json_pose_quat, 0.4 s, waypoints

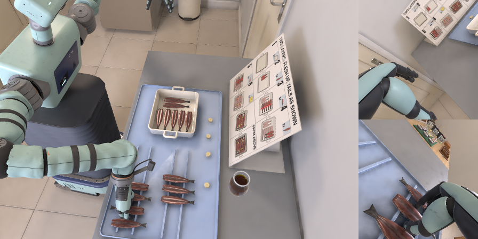R 520 -448 19, 0 0 -100, 7 -100 0, 17, tips 12 19 105, 13 61 105, 5 36 62. L 434 322 225, 0 0 -100, -100 0 0, 81, tips 13 10 103, 18 -89 104, 3 -90 105. Base. Camera 725 -654 827, -12 58 -81, 98 20 0
{"right": {"position": [0.520, -0.448, 0.019], "rotation": [0.001, 0.999, 0.037, 0.001], "gripper": 0.017, "thumb": [0.012, 0.019, 0.105], "index": [0.013, 0.061, 0.105], "middle": [0.005, 0.036, 0.062]}, "left": {"position": [0.434, 0.322, 0.225], "rotation": [0.000, 0.707, -0.707, -0.001], "gripper": 0.081, "thumb": [0.013, 0.010, 0.103], "index": [0.018, -0.089, 0.104], "middle": [0.003, -0.090, 0.105]}, "base": [0.000, 0.000, 0.000]}

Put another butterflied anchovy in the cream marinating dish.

{"right": {"position": [0.520, -0.448, 0.018], "gripper": 0.011, "thumb": [0.013, 0.023, 0.104], "index": [0.013, 0.056, 0.105]}}
